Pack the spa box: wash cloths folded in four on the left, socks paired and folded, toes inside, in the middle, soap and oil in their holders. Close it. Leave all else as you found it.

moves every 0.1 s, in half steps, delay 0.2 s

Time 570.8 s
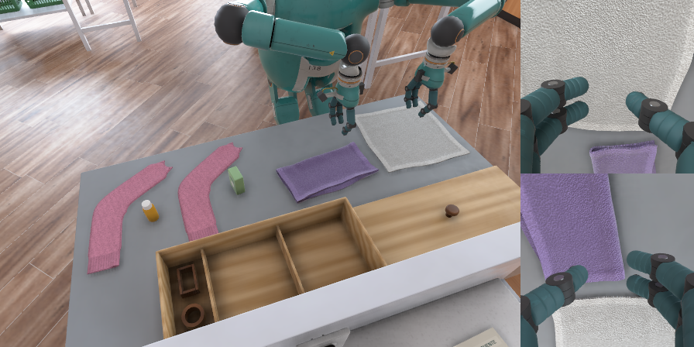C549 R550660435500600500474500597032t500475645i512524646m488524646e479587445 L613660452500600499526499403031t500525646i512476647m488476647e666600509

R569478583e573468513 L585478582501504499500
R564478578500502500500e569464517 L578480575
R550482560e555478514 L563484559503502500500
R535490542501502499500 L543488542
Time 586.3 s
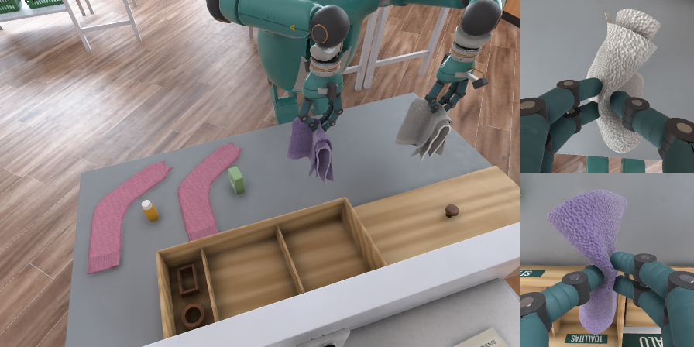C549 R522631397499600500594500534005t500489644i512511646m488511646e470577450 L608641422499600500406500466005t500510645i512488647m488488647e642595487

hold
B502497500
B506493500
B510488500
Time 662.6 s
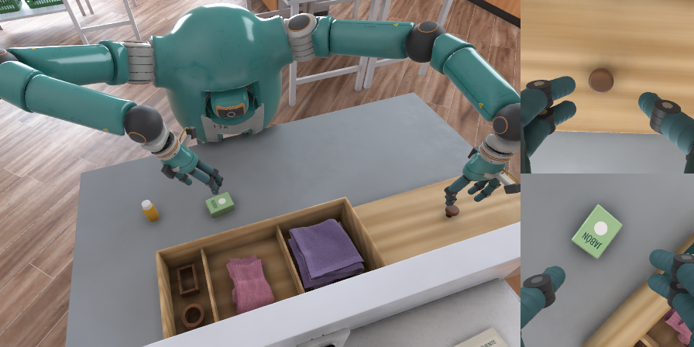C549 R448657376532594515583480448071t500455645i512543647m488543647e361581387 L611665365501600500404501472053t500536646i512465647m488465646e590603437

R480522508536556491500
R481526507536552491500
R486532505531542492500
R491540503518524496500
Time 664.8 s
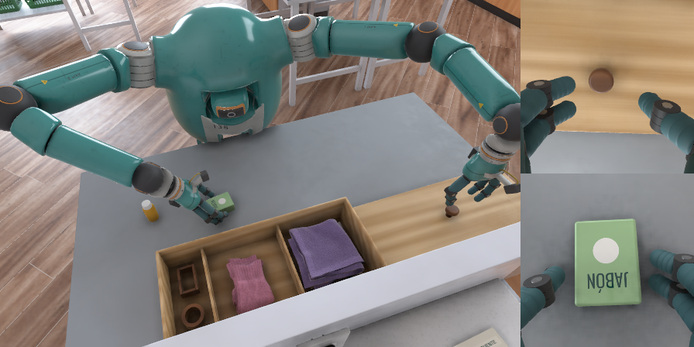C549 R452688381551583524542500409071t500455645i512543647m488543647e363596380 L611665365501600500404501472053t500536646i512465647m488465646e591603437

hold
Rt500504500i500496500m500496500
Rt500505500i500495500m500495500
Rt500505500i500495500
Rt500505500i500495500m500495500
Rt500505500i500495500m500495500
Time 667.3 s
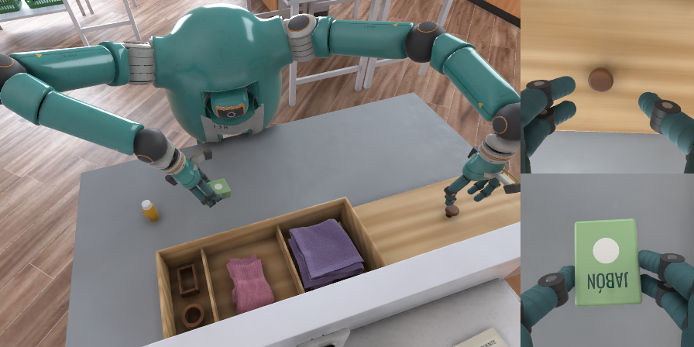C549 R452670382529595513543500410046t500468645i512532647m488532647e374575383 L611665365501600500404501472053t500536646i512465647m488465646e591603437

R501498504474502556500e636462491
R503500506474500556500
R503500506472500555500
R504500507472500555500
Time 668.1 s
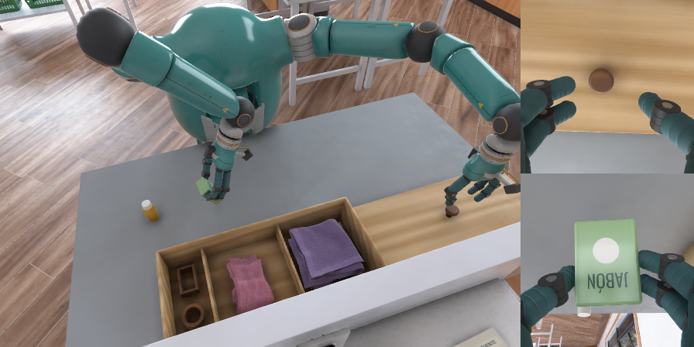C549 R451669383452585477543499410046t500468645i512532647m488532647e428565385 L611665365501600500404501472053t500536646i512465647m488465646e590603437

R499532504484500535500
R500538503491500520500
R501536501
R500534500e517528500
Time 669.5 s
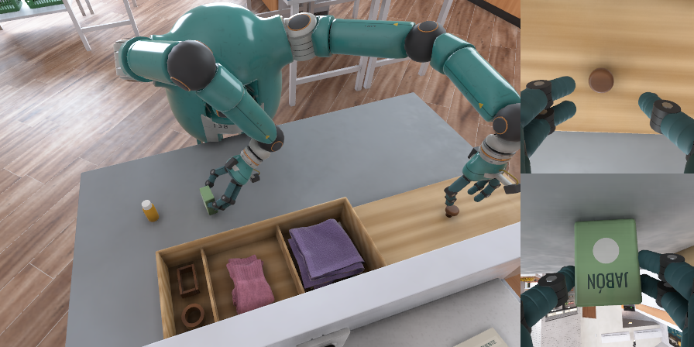C549 R450681384425557465542499409046t500468645i512532647m488532647e457584391 L611665365501600500404501472053t500536646i512465647m488465646e590603437

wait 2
Rt500509498i500493499m500493499
R501500499t500499500i500499500m500499500
Rt500498500i500501500m500501500
Rt500498500i500503500m500503500
Rt500497500i500504500m500504500
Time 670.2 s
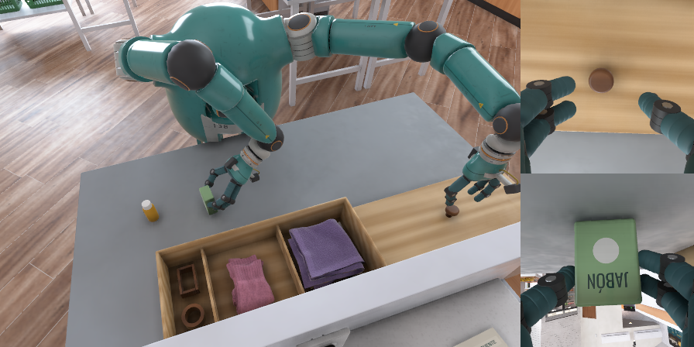C549 R450681384426557465542499409049t500466646i512532647m488532647e456584391 L611665365501600500404501472053t500536646i512465647m488465646e590603437

R501496501t500493500i500508500m500508500
R503488500t500490500i500510500m500510500
R500476500
R499456499
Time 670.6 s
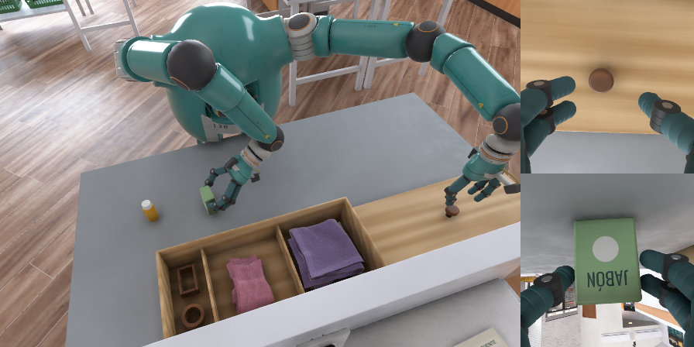C549 R450680384425557465542499409059t500461646i512538647m488538647e456583391 L611665365501600500404501472053t500536646i512465647m488465646e590603437

R500438500501498501500
R500432500510494499500
R499438499521488496500
R497460497537476492500
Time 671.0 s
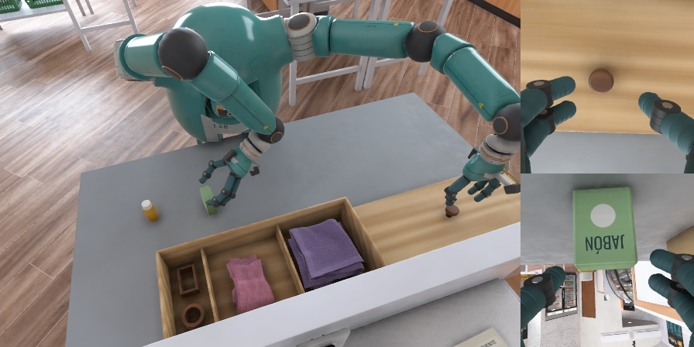C549 R450670384426557464544501410071t500455646i512544647m488544647e451573392 L611665365501600500404501472053t500536646i512465647m488465646e590603437

R496482499548466490500e427472476
R496492499550462488500
R496492499548458487500
R496492499546456484500
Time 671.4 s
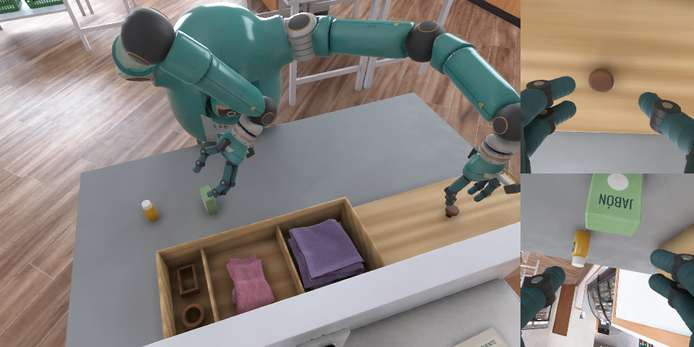C549 R450662384437571470561522424072t500455646i512544647m488544647e434566387 L611665365501600500404501472053t500536646i512465647m488465646e590603437

R494494497544454482500
R496494496541450482500
R494494497537448481500
R496494499534448478500e407510490
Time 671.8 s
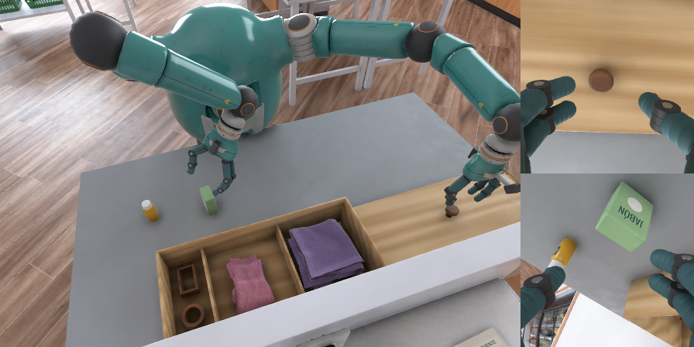C549 R449661384456587479585533459072t500455646i512544647m488544647e414566381 L611665365501600500404501472053t500536646i512465647m488465646e590603437

R496494499533446477500
R494494497527444476500
R494498497524444476500
R494504497520448475500
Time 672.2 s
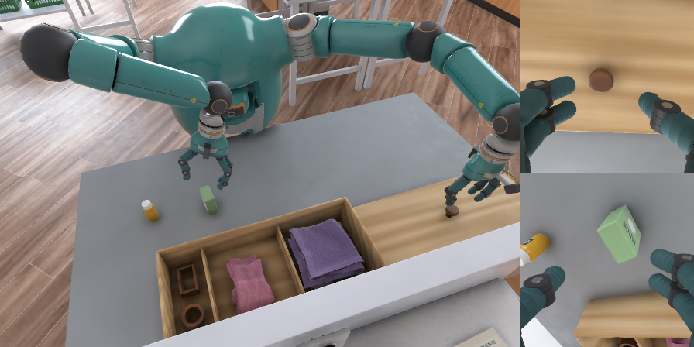C549 R449660383479597489598522504072t500455646i512544647m488544647e393570379 L611665365501600500404501472053t500536646i512465647m488465646e590603437

R496516499516454476500
R499530499510470485500
R500538500e496516493
R500526500
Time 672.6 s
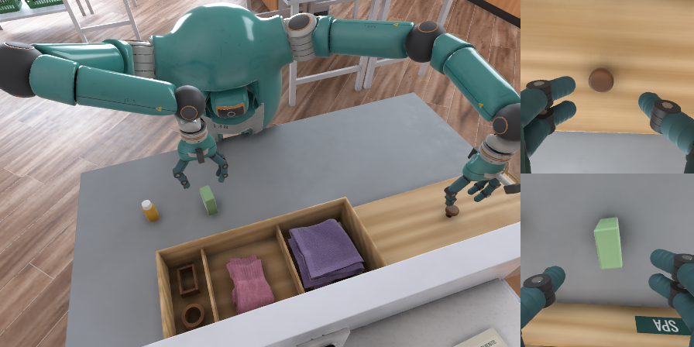C549 R448662383499600499591502540072t500455646i512544647m488544647e379578379 L611665365501600500404501472053t500536646i512465647m488465646e590603437

hold
R500500500500500500500
hold
R500504500t500504500i500496500m500496500
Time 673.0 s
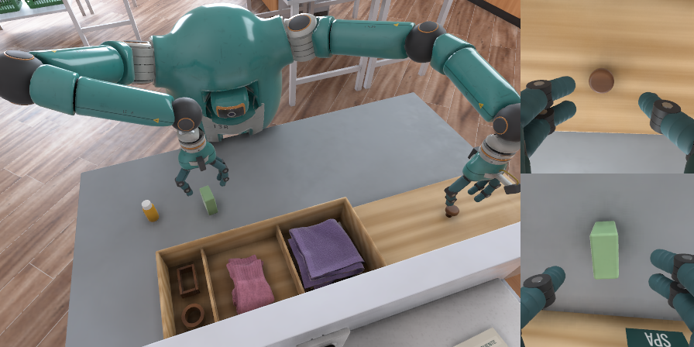C549 R449667383500600500591500542072t500455646i512544647m488544647e380578378 L611665365501600500404501472053t500536646i512465647m488465646e590603437

R497520500t500505500i500495500m500495500
R496538501500498500500t500505500
R497544500t500501500i500500499m500500499
R497540500t500505500i500496500m500496500
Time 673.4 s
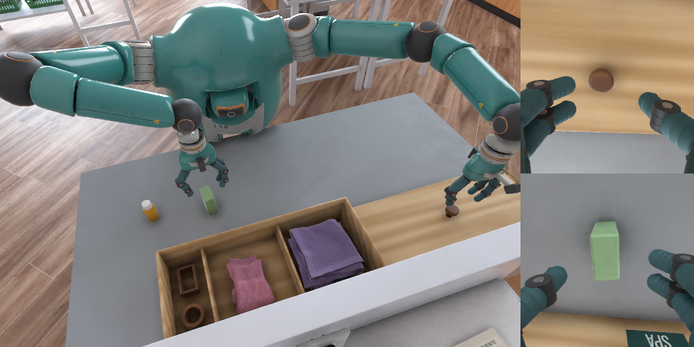C549 R448670383500600500590500543065t500459646i512541647m488541647e381581377 L611665365501600500404501472053t500536646i512465647m488465646e590603437

R500524500t500502500i500497500m500497500
Rt500506499i500495500m500495500
Rt500500499i500499500m500499500
Rt500499500
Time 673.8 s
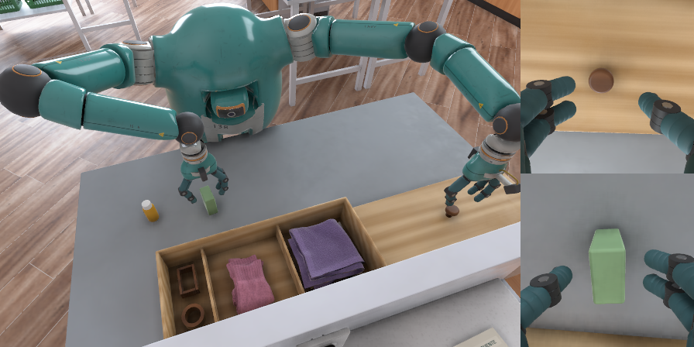C549 R448676383500600500590500543058t500462646i512537647m488537647e382584375 L611665365501600500404501472053t500536646i512465647m488465646e590603437

Rt500503501i500496500m500496500
Ri500495500m500495500
Rt500505500i500495500m500495500
Rt500505500i500495500m500495500
Rt500505500i500495500m500495500
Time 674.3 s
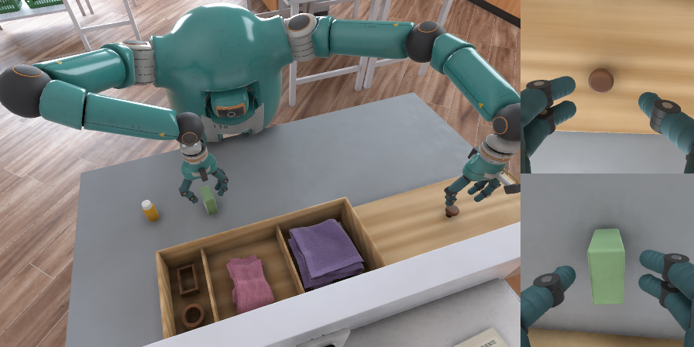C549 R448676383500600500590500543050t500466646i512533647m488533647e382584375 L611665365501600500404501472053t500536646i512465647m488465646e590603437

Rt500505500i500495500m500495500
Rt500505500i500495500m500495500
Rt500505500i500495500m500495500
Rt500505500i500495500m500495500
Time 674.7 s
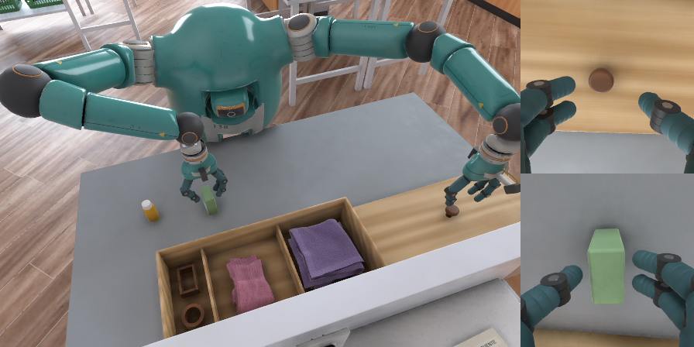C549 R448676383500600500590500543039t500471646i512528647m488528647e382584375 L611665365501600500404501472053t500536646i512465647m488465646e590603437

Rt500505500i500495500m500495500
Rt500505500i500495500m500495500
Rt500505500i500495500m500495500
Rt500501500i500498500m500495500
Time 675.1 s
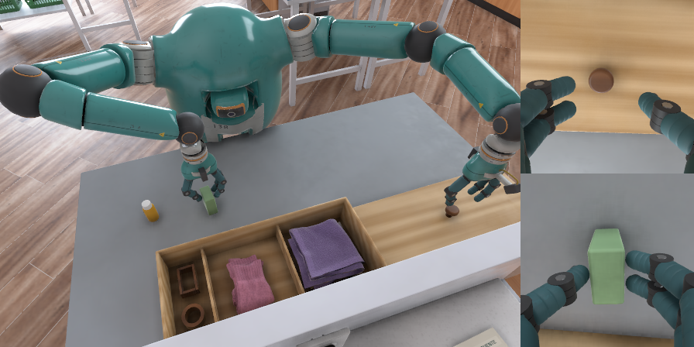C549 R448676383500600500590500543027t500477646i512522647m488522647e382584375 L611665365501600500404501472053t500536646i512465647m488465646e590603437

Rt500504498i500497499m500497499
Rt500511496i500492497m500493497
Rt500517494i500488496m500489496
R500496500t500517494i500488496
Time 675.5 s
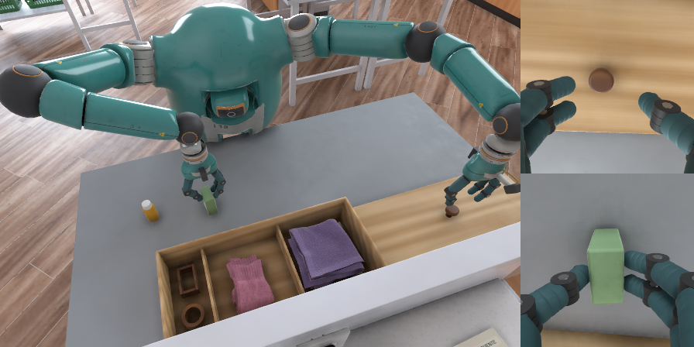C549 R448676383500600500590500543024t500479645i512520647m488520647e382584375 L611665365501600500404501472053t500536646i512465647m488465646e590603437

R500478500i500487496m500488496
R500454500
R499424499e480462525
R496404493e474452533
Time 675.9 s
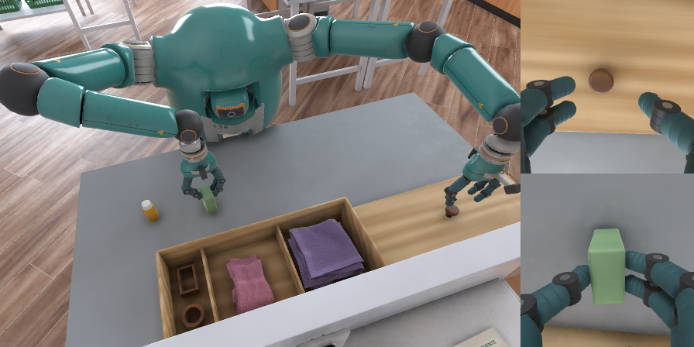C549 R448672383500600500590500543023t500480645i512520646m488520646e380581377 L611665365501600500404501472053t500536646i512465647m488465646e590603437

R494402467500504500500
R488418436501506499500
R485450406501508499500
R481478388500510500500e494510497
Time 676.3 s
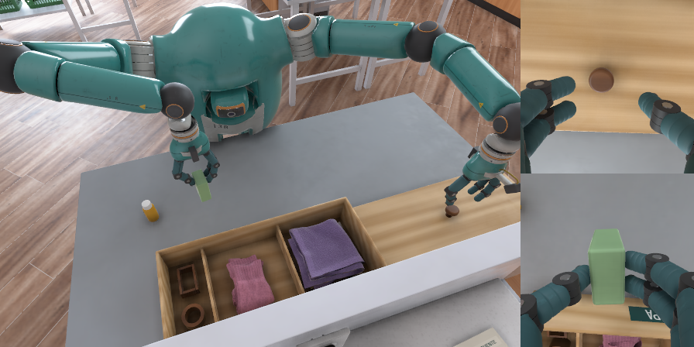C549 R446652376501600500591499541023t500480645i512520647m488520646e374574383 L611665365501600500404501472053t500536646i512465647m488465646e590603437

R480492381499510501500e507512490
R481494382499510501500e516514485
R480496381499510501500e524518479
R481498385500510500500e527518479
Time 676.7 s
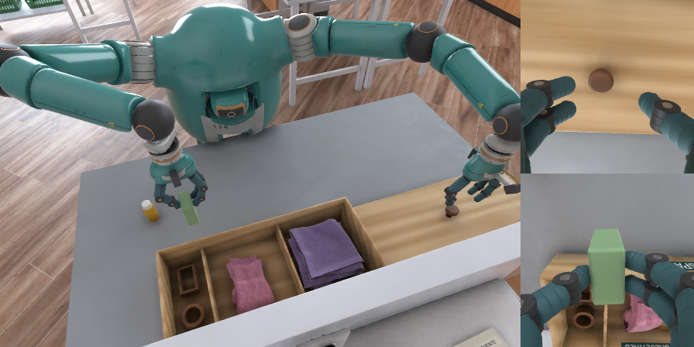C549 R442648351500600501594499534023t500480645i512520647m488520646e375577381 L611665365501600500404501472053t500536646i512465647m488465646e590603437

R486520402500508500500e530526476
R494542422497506500500e532530475
R499562453
R503566477
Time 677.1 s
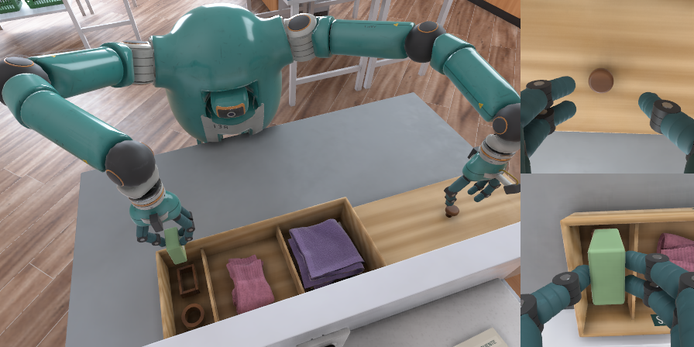C549 R439653330501600501596499529023t500480645i512520647m488520646e381583376 L611665365501600500404501472053t500536646i512465647m488465646e590603437

R502562493
R501548499
R501526501
R501506501500500500500
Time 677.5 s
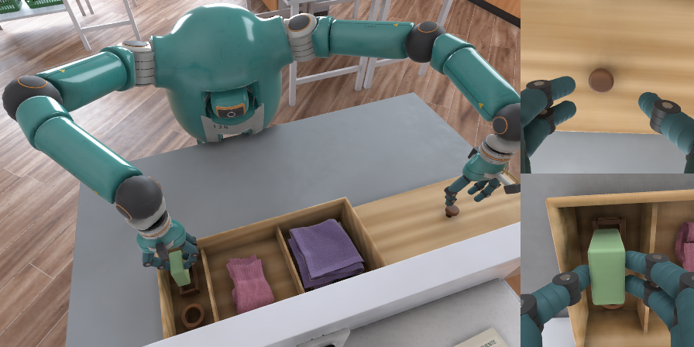C549 R439664327500600500596499528023t500480645i512520647m488520646e383588373 L611665365501600500404501472053t500536646i512465647m488465646e590603437

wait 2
R500500500
R500504500
R503508500
R504510499500502500500
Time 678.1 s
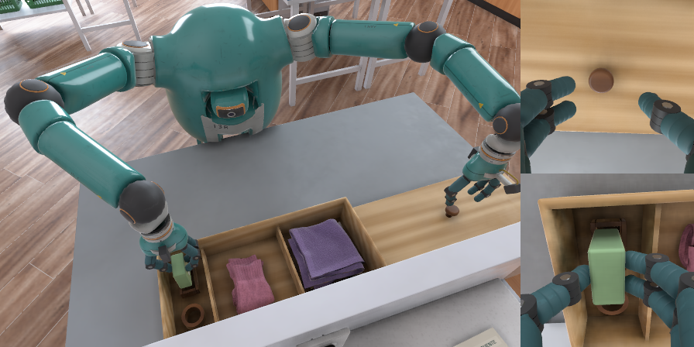C549 R440667327500600500596500528023t500480645i512520647m488520646e383590373 L611665365501600500404501472053t500536646i512465647m488465646e590603437

R503512500
R500512500
R500500500
hold
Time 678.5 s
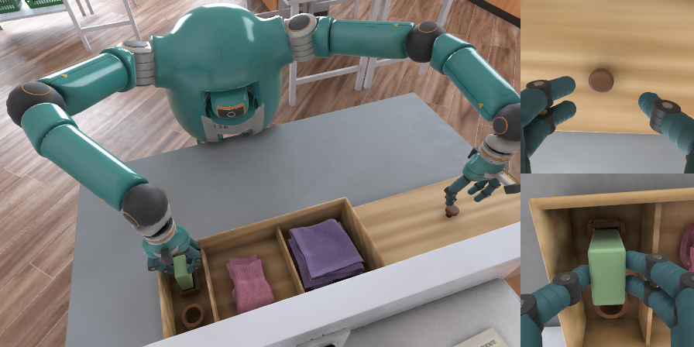C549 R440669327501600500596499528022t500480645i512520647m488520646e384591372 L611665365501600500404501472053t500536646i512465647m488465646e590603437

hold
hold
hold
hold
hold
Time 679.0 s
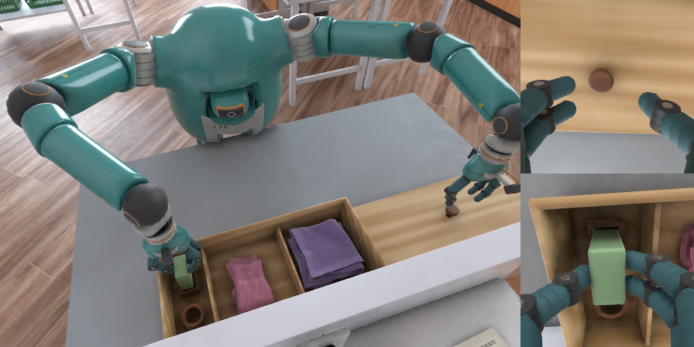C549 R440669327500600500596500528022t500480645i512520647m488520646e384591372 L611665365501600500404501472053t500536646i512465647m488465646e590603437

R500498500500498500500
R499496501500494500500
hold
R501500501
R503506500
R501510501
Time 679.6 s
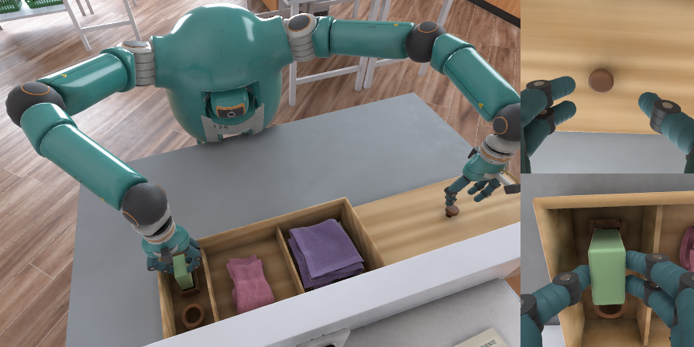C549 R440668327500600500595500530022t500480645i512520647m488520646e383591372 L611665365501600500404501472053t500536646i512465647m488465646e590603437

R500510500
R500510500
R500510500
R500510500
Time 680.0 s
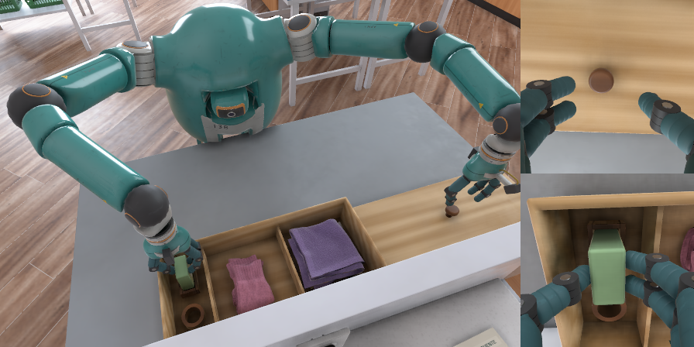C549 R440670327500600500595500530022t500480645i512520647m488520646e384592372 L611665365501600500404501472053t500536646i512465647m488465646e590603437

R500510500
R500510500
R500510500
R500510500
